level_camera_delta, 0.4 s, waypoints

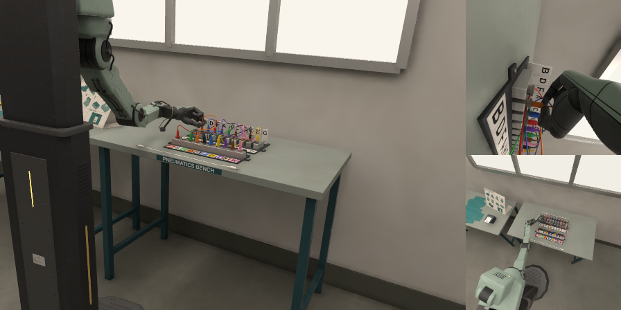R -120 464 1921, 90 37 -22, 32 -21 93, 0, tips 19 47 127, 25 65 130, 8 54 76, -14 51 68. Base. Camera 1400, 2 31 95, 100 -7 0

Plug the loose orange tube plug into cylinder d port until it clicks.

R500519497498500500501t506520488i504480487m500500500r500501499 B500500500
